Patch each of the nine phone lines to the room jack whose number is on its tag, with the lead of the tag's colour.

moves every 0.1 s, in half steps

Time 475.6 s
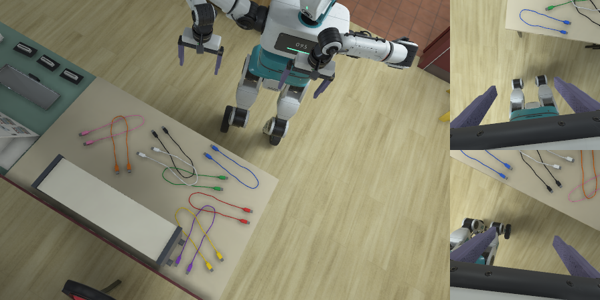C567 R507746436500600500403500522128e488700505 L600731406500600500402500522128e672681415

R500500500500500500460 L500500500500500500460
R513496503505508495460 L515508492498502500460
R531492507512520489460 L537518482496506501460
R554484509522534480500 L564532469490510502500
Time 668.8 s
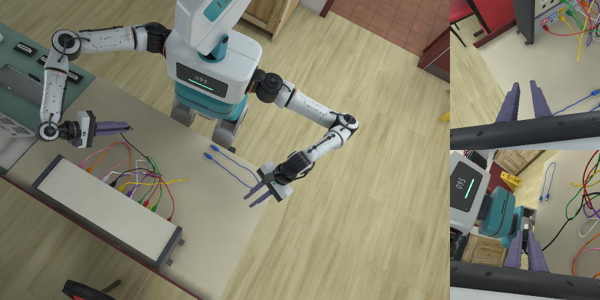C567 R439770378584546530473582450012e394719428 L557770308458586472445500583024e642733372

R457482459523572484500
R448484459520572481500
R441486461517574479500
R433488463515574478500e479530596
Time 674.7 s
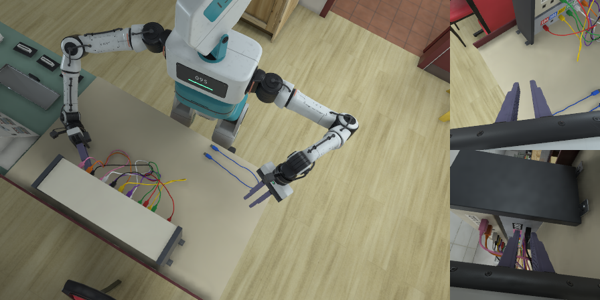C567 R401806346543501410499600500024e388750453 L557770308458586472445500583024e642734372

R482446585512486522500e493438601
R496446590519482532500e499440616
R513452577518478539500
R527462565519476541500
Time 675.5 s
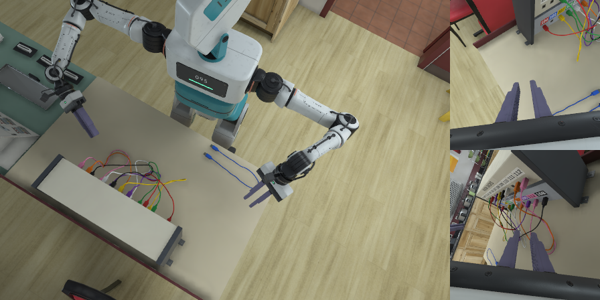C567 R407788378552551431440579514024e394737492 L557771308458586472445500583024e642733372

R514486538510484532500e512496530
R509488527506488523500e507494519
R509488527505488519500e508480515 Le498502500
R511486526503488520500e507466513 Le500502500
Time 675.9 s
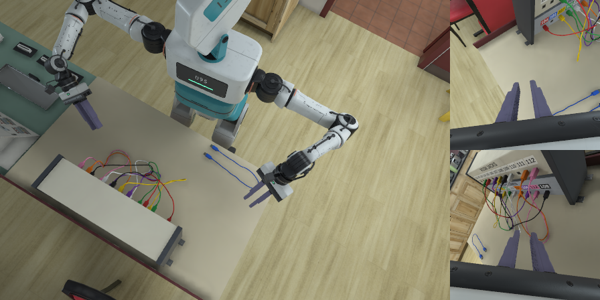C567 R409785384547563439426566511024e396735497 L557770308458586472445500583024e642734372

R513488526505490521500e509460512
R510482524504488524500e511456510
R506472525504486530500e513446509
R508464525505482536500e517438508
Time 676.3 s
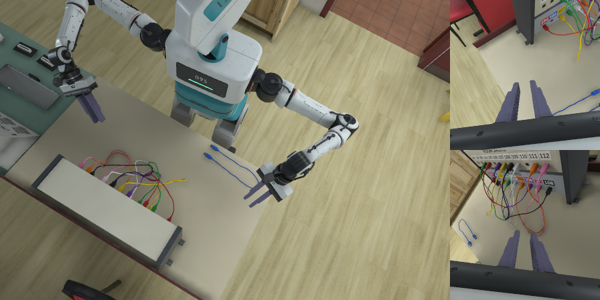C567 R411781390538574445413549506024e399725500 L557770308458586472445500583024e642734372

R506458523504480538500e518438508
R495464505502482539500e513442493
R475470473500482539500e494452467
R462478450499482537500e480462445
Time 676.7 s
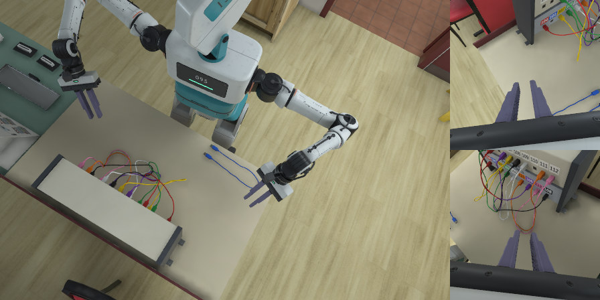C567 R408773388521584451402521493024e401712498 L557770308458586472445500583024e642734372

R459480442499484535500e479472441
R461484446497486530500e486466446
R470490454498490523500e498456453
R482494471e503466472
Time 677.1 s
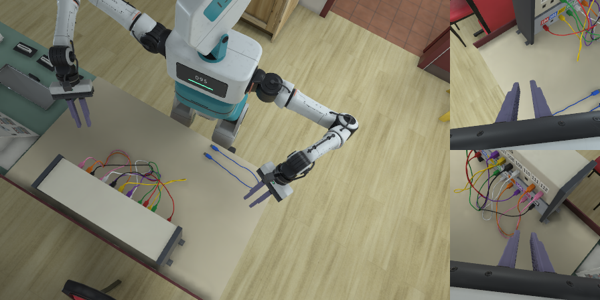C567 R401771378509587452401501484024e398704486 L557771308458586472445500583024e642734372

R496498491e502490491
R500498500498500500500e500500502
hold
hold
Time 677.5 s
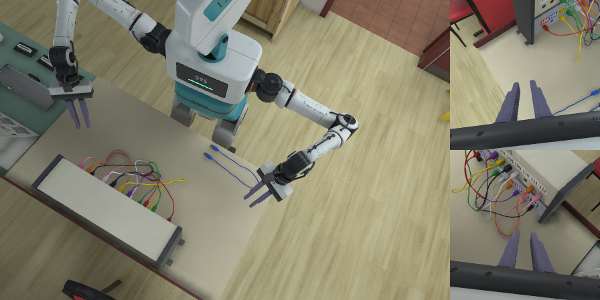C567 R401770377508587451401500484024e398702485 L557770308458586472445500583024e642734372

B499500502
B496500514
R500500500 B490500532
R502498500 L504500501 B486499547
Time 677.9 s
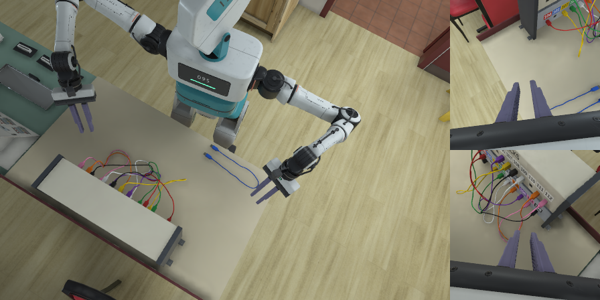C567 R406771372512587452403500477024e397703481 L566771313460586470440500580024e645734379

R504498499 L505498503500500500500 B485499551
B487500544
L498500499 B491500528
R498500500
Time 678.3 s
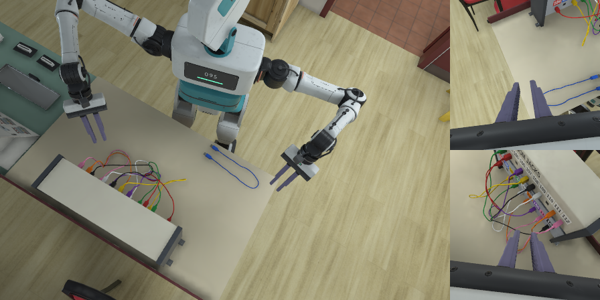C567 R418770364516587453406500467024e396702469 L584770324463586465431500572024e655734401

L496502499
hold
R500500500 L500500498
hold
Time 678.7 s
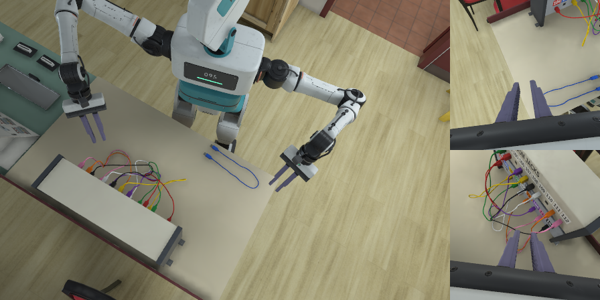C567 R417770364517587453406500467024e395702470 L582770323463587466431500573024e655734400

hold
hold
L482512519500508500500
L463526540499518502500
L445538561499530502500
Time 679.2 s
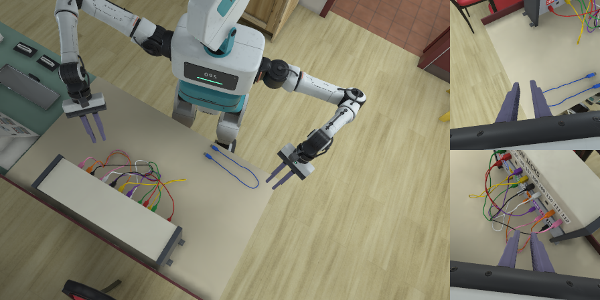C567 R417770364517587453406500467024e395702470 L578773327461586468436500577024e655734402

L431546577497542503500
L423552586497552505500
L420554591500558506500
L420554592500562506500
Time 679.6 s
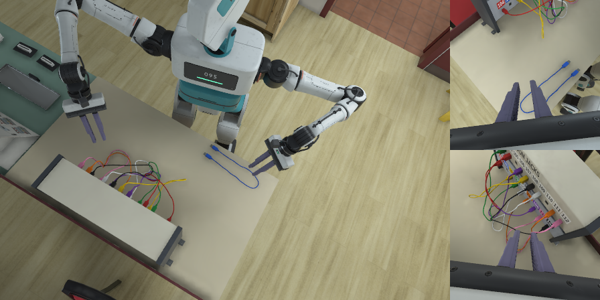C567 R417770364517587453406500467024e395702470 L562784345449584483468500595024e656734403

L422554592500564508500
L425554593500564508500
L425554593500562506500
L427554593501558506500
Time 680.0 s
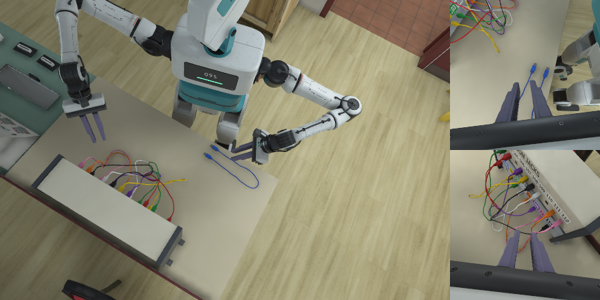C567 R417770364516587453406500467024e396702470 L545796366443581509516500599024e652740393

L430558590503554505500e455546429
L441566577501546506500
L453570559501538504500
L474566536500522502500
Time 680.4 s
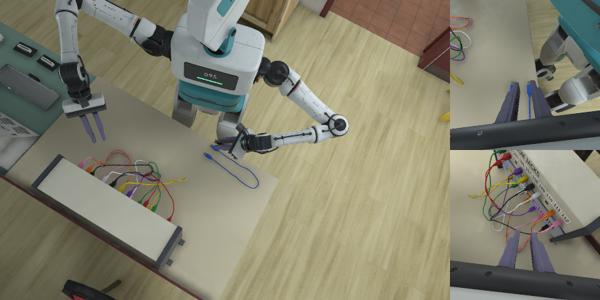C567 R417770364516587453406500467024e396702470 L532810383447579530550500587024e641751379

L493554512
L500532500
hold
hold
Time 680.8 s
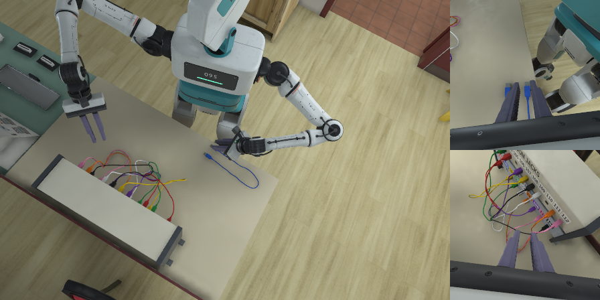C567 R417770364517587453406500467024e396702470 L531818384447579532552500585024e639755378

hold
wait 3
L498498500
hold
hold
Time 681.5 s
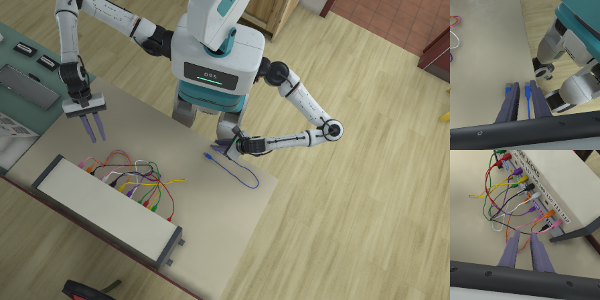C567 R417770364517587453406500467024e395703470 L531817384447579532552500585024e639755378

hold
L500522500500504500500
L502546501500510500500
L502552501502512500500
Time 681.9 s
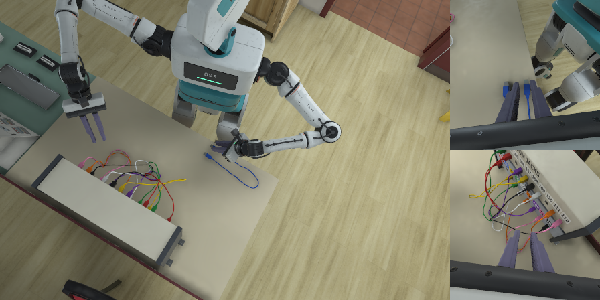C567 R417770364517587453406500467024e395703470 L531824384449579534556500583024e638757378

L502546501500510500500
L502528501500506500500
hold
hold
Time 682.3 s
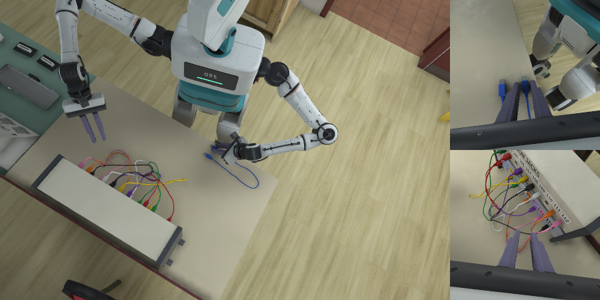C567 R417770364517587453406500467024e395702470 L531828384450578537559500581024e636760377

L500502500500500498476
hold
hold
hold
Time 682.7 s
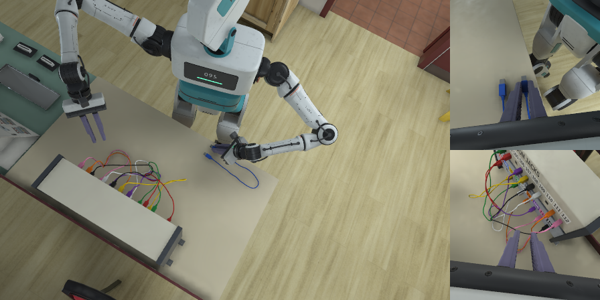C567 R417770364517587453406500467024e395702470 L531828384451579537559500581014e636760377

hold
hold
L500476498
L497446495500498500500
L491414490500492500500
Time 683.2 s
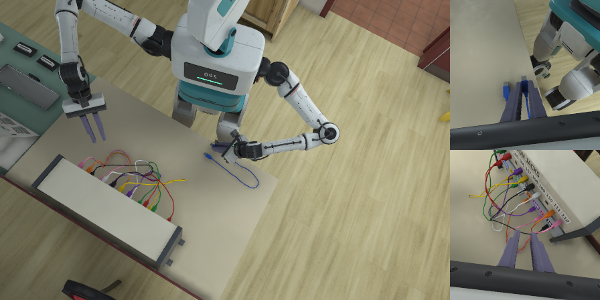C567 R417770364517587453406500467024e395703470 L531820383450579536558500581014e637758377

L489394488500484500500e511456495
L486382485500474502500e514448498
L484376479500464502500
L481374474502458501500
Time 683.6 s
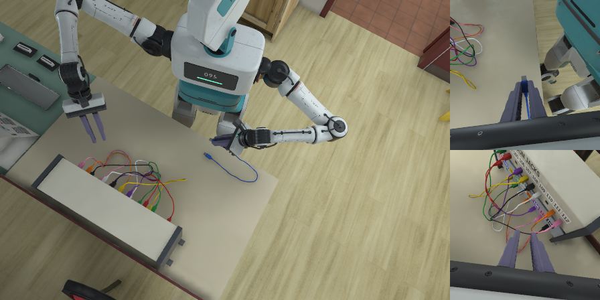C567 R417771364517587453406500467024e395703470 L528794379443579523538501592014e640748376

L473378466502454501500
L458392447500450500500
L445408429500446500500
L432432410500444502500e433466439
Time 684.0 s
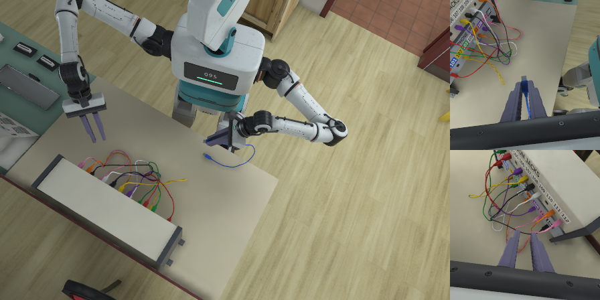C567 R417770364516587453406500467024e396702470 L518772366439579500501500600014e634740369

L425454399500444502500e420464438
L422468396500442502500
L421474392500442502500
L421478392498442500500
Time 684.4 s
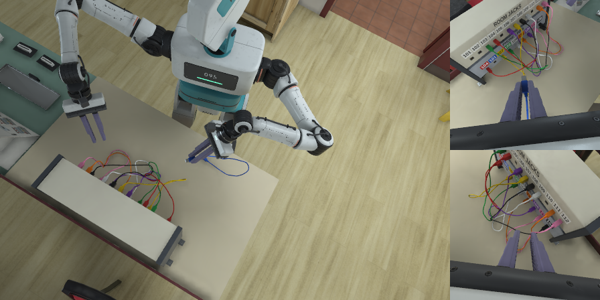C567 R417770364516587453406500467024e396702470 L501765344444579476460499592014e614733356

L423482392498444500500
L429486390498446500500
L435494389498448500500
L440522395498452500500e401494490
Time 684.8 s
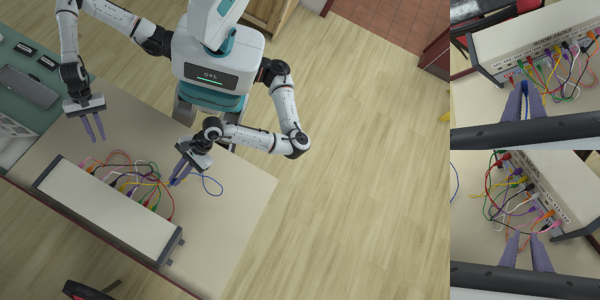C567 R417770364516587453406500467024e396702470 L486763320458579456427500569014e590727350

L448554408498458500500e410510496
L465584435498466500500e440532499
L482598463498474500500e459540500
L494594483500486502500
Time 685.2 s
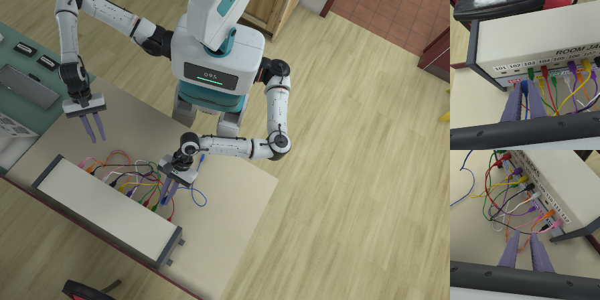C567 R417771364517587453406500467024e396702470 L479780308469579447414500550014e575732349

L498582492
L499572494500500500500
L498572499
L490570502
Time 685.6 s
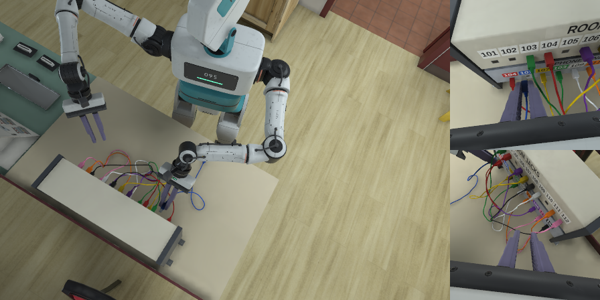C567 R417770364517587453406500467024e396703470 L478796307470579447413500550014e574741349

L486568503
L488562503e487526505
L494552501
L498530500
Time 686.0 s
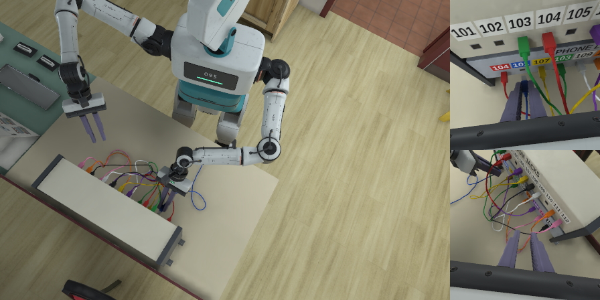C567 R417770364517587453406500467024e395702470 L476808308470579447413500550014e571747350

hold
hold
hold
L494498485
L489500474
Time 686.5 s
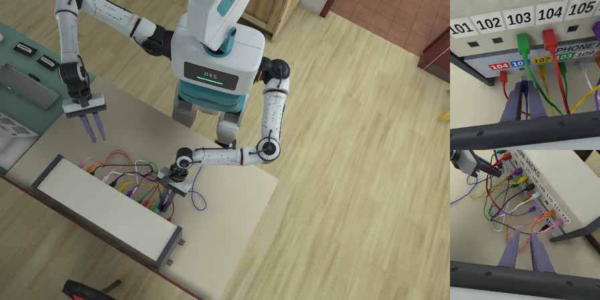C567 R417770364517587453406500467024e395702470 L476808307470579447413500550014e571748351

L488500476
L489500482
L492500484
L493500487
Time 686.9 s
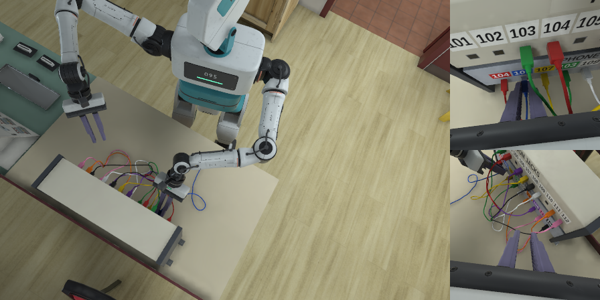C567 R417770364517587453406500467024e395702470 L474809302470579447413500550014e568748351

L494498491
hold
hold
L493500487
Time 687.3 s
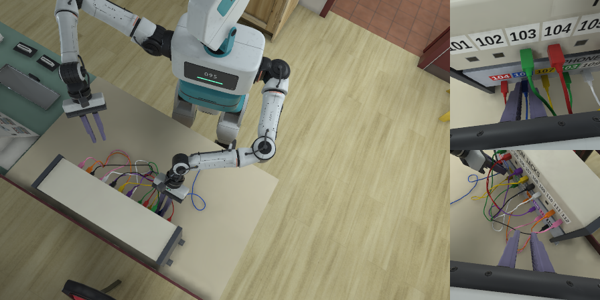C567 R417770364517587453406500467024e395702470 L473809302470579447413500550014e567748351

L487500481
L486500477497500503500
L483500473
L486502477493500504500
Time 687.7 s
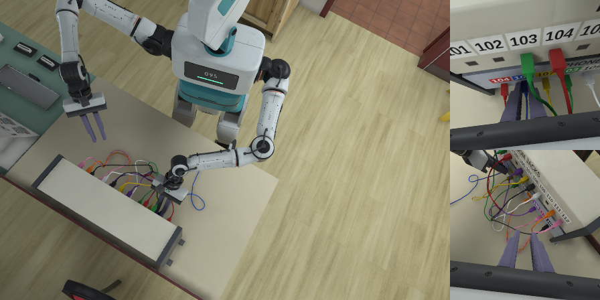C567 R417770365516587453406500467024e396702470 L472809300470580447413500549014e565748352

L486502479491500506500
L493500487495500505500
L498498499499500502500
L498498500500500500500
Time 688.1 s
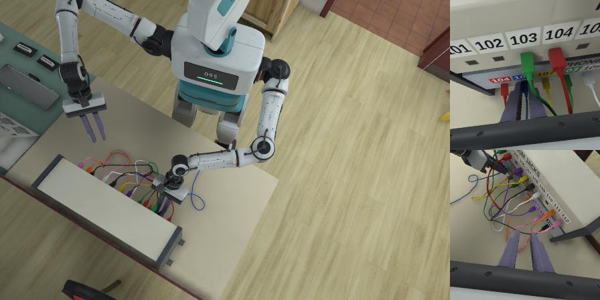C567 R417771364517587453406500467024e395702470 L472809300470579447413500549014e566748351

hold
hold
hold
L498498499499502502510
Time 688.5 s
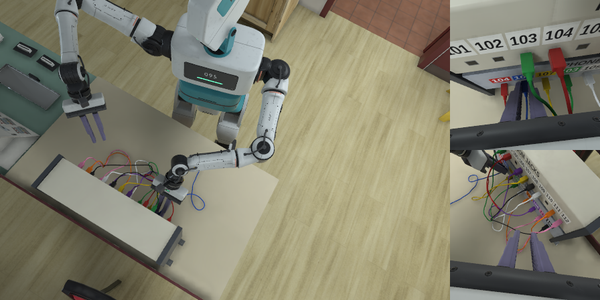C567 R417770364517587453406500467024e395702470 L472809300470579447413500549014e566748352

Le503490497
hold
L498498500500500500500
hold
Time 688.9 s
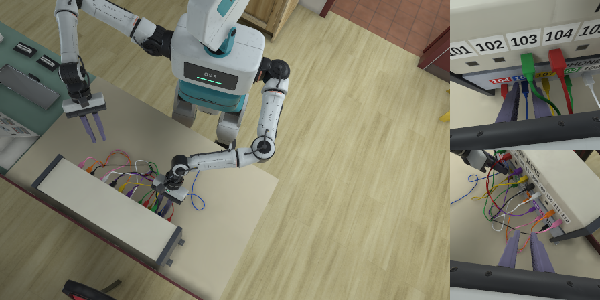C567 R417770364517587453406500467024e395702470 L472808300469579447413500550024e566747351

hold
R503498503500498498500 L500498502
R512492515497490488500 L508480515
R526486530496478474500 L516456529
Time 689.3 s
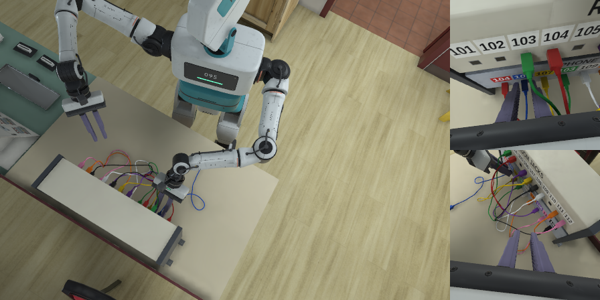C567 R419769366524585453408505462024e395706472 L473805302469579447413500550024e567746351

R543476547492466461500e490558542 L524434546
R557468560490458453500e500540539 L530420554
R561462569489454447500 L536410561
R562458575488450443500 L537408565500506500500
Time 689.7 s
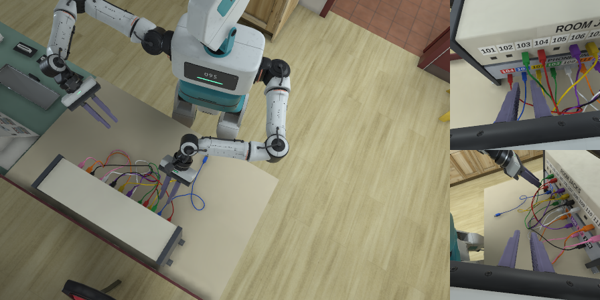C567 R430762380566565461431531435024e393716480 L480787315468578447414500551024e575739349

R559456576487448441500 L532424562501532498500
R557454578487448441500 L528450561503558495500
R556452581488448443500 L527480559503572497500
R552452582487450441500 L527504557503576497500e587510511
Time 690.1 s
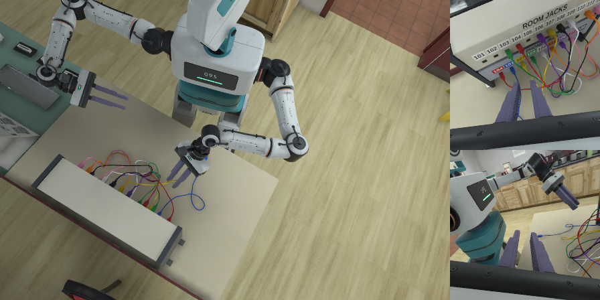C567 R443752397596526488478543412024e391723479 L486779328451580465443500582024e591735349

R546450575485454440500 L526520555503578497500
R538446560484464438500 L525524551501578498500
R517450510485500448500 L524526547501576496500
R493460454489538466500 L526526547501576496500
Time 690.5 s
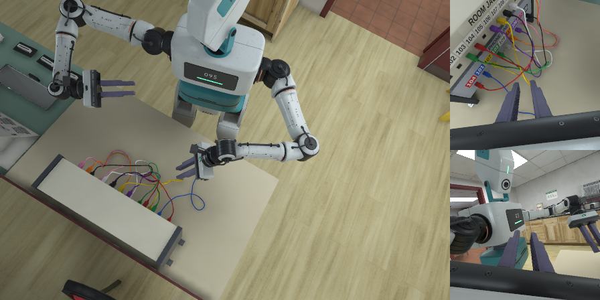C567 R448741403599485498504534406024e390728475 L492784339442582498497500600024e604739352

R473478416497562488500 L528526546499576496500
R459494397505572505500 L528528545499576496500
R452504391509576512500 L530526544499576496500
R448508392510576516500 L532524544497576497500
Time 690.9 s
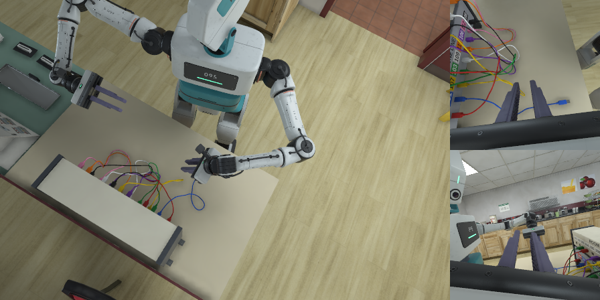C567 R440739382585488448455536418024e394717483 L498790349452583529551500586024e602745352

R444506394511576518500 L534524543498576499500e465506492
R441506397512576515500e525484543 L533528541498576499500
R443508407512572515500e515508535 L532528535497570497500
R446508417512566515500e503526520 L529526532497564497500
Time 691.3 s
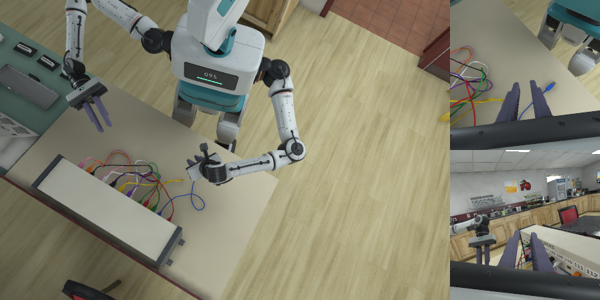C567 R428741360547502412416533457024e399713490 L505795357475584548588500547024e594747351

R448512426515560519500e489550507 L530524529496560499500
R453522438522552521500e478568487 L530526528496558499500
R458528447527546524500e470564462 L529524526498558499500
R458528463531534525500e474528453 L529526526498556499500
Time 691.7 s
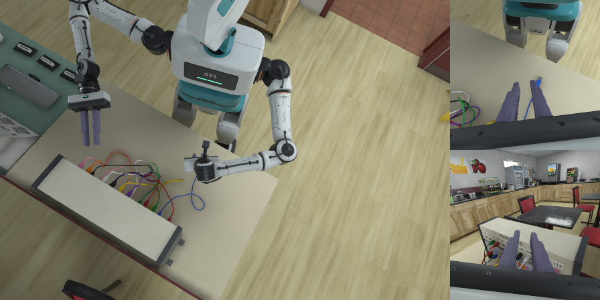C567 R418746347510522403402521495024e395725487 L512800363498585552600500505024e586748350

R472538487537516526500 L529526524498552500500
R482546502544504526500 L527528524496550501500
R490554519547492523500 L524536523496552501500e473496499
R499560535552478520500 L525546518498556500500e473492499
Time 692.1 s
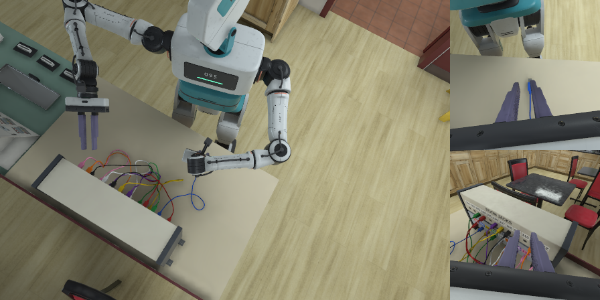C567 R414757349503554416400504499024e391727479 L518808368518586547594500465024e580748350

R505562550556468517500 L520552514498544500500e478506502
R511560561557460514500 L510554506498520500500e489522505
R513552559550462512500 L500542502e499518504
R510540547539470509500 L500520500
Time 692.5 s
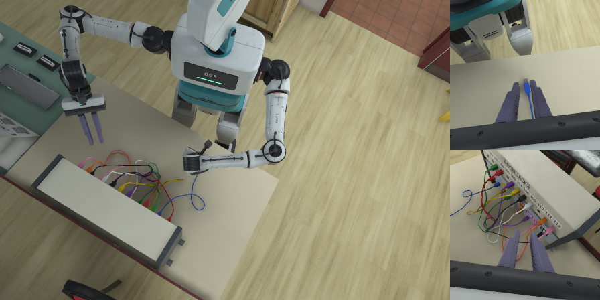C567 R416768361516582445404500472024e388733469 L520818370524587544588500452024e577751351

R505526530524482506500
R502512514511494503500 L500500500
hold
hold
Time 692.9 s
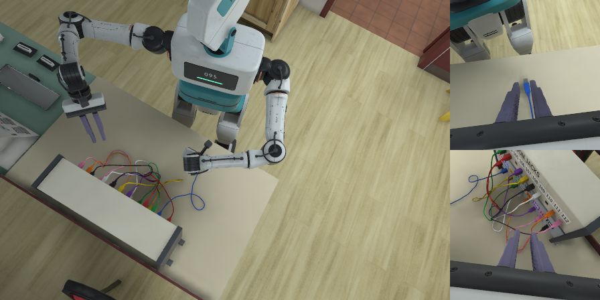C567 R417770364517587453406500467024e388736465 L520818370524587544588500452024e577751351

R500500498500500500500
L500512498500496500500
L501534496500490500500
L501548498500490500500
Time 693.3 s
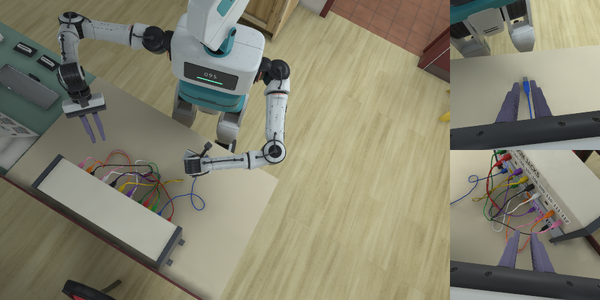C567 R417770364517587453406500467024e388736465 L520822369522587545590500456024e578753351

L500548498500494500500
L500536500
L500518500
hold
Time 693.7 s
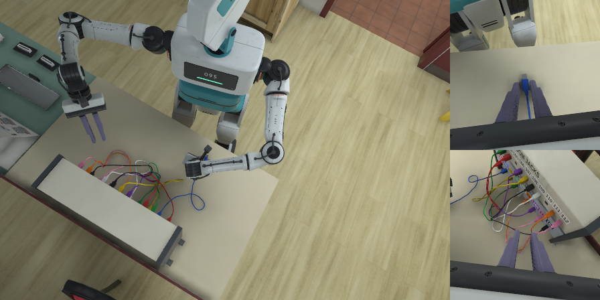C567 R417770364517587453406500467024e387736465 L520828369521586545591500458024e578757352

hold
L500502498500500500476
hold
hold
hold
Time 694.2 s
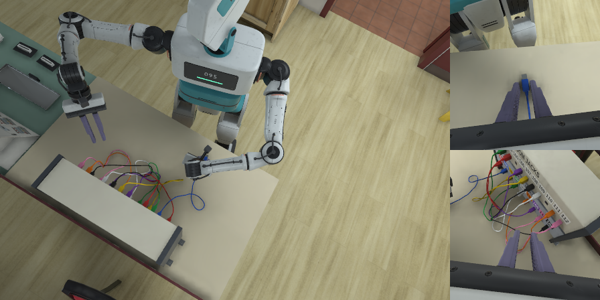C567 R417770364517587453406500467024e388736465 L520828369522586546591500458019e578757352

hold
hold
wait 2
L499476496
L497448495498496500500
